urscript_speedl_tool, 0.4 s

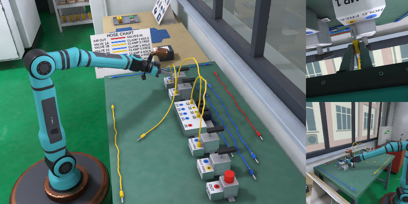R 39 898 1649, 89 44 15, -16 0 99, 13. Base. Camera 1001, -4 55 83, 100 7 0

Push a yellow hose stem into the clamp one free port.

speedl(in_tool([0.032, -0.004, 0.016, 0.00, 0.00, 0.00]), a=5)
rq_move(254)
set_base([0.000, 0.000, 0.000])
